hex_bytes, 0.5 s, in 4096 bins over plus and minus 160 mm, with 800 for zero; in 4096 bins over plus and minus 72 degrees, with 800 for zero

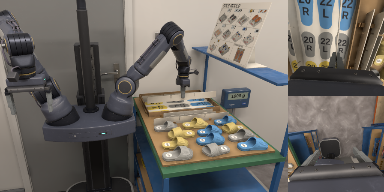R -389 336 736, 0 100 0, -98 0 -18, 110. L 244 533 1375, 2 100 1, 19 0 -98, 2. Base. Camera 642, 0 36 93, 100 0 0

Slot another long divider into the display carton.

7F97FC7FD8008008000007F63EE8B77F680E7F6F8F800800800
